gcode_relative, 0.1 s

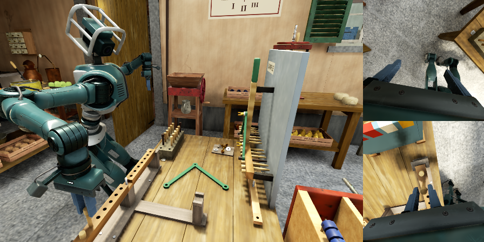R 64 -700 176, 0 0 -100, -88 47 0, 23. L 298 279 294, 0 0 -100, 0 -100 0, 110. Base. Camera 223 -1120 571, 21 91 -37, 97 -23 -1

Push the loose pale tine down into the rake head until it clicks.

T1 G91 G1 X0.8 Y0.5 Z8.7
